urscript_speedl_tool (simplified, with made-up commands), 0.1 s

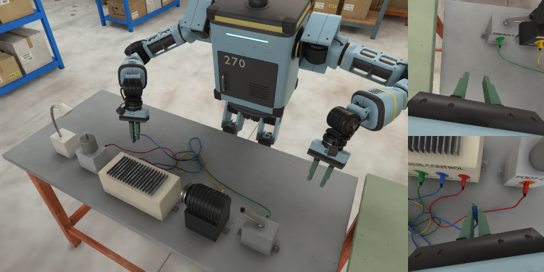R -299 806 926, -6 94 -33, -98 0 18, 10. L 353 737 625, -26 91 -32, -77 1 64, 32. Base. Camera 911, -1 66 75, 100 1 0

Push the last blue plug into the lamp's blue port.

right: speedl(in_tool([0.001, 0.227, 0.001, -0.19, 0.00, 0.58]), a=5)
right: rq_move(255)
left: speedl(in_tool([0.000, 0.000, 0.000, 0.00, 0.00, 0.00]), a=5)
left: rq_move(182)
set_base([0.000, 0.000, 0.00])
